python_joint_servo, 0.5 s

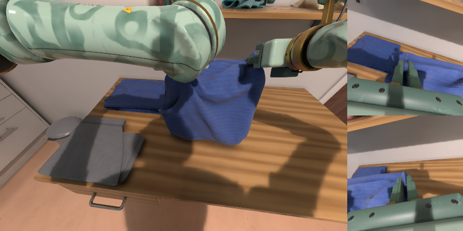R joints 137 62 -98 132 -149 83 49, 581 -225 1071, 88 9 -47, 10 -99 0, 10. L joints 128 11 -89 110 91 -119 -43, 580 -14 1062, 88 0 -48, 0 -100 0, 10. Torso joints 173. Base. Head 0 45. Camera 227 0 1207, 71 0 -70, 0 -100 0
right.servo_j([2.397, 1.081, -1.711, 2.304, -2.595, 1.442, 0.858])
right.gripper.move(0.010)
left.servo_j([2.235, 0.200, -1.551, 1.927, 1.587, -2.081, -0.758])
left.gripper.move(0.010)
torso.move(0.173)
base.move(0.000, 0.000, 0.000)
head.move(-0.001, 0.782)

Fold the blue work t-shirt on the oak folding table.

right.servo_j([2.468, 0.910, -1.702, 2.298, -2.632, 1.553, 0.965])
right.gripper.move(0.006)
left.servo_j([2.285, 0.362, -1.519, 2.065, 1.616, -2.093, -0.794])
left.gripper.move(0.005)
torso.move(0.172)
